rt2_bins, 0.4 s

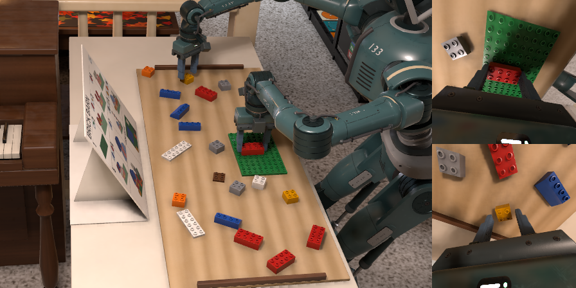R 597 -276 43, 0 0 -100, 67 74 0, 48. L 412 96 36, -1 0 -100, -99 -16 1, 62. Base. Camera 653 1668 1189, -7 -80 -59, -100 2 9

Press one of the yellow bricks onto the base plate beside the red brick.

0 128 128 118 128 128 128 144 127 130 127 128 128 128 134 128 128 128
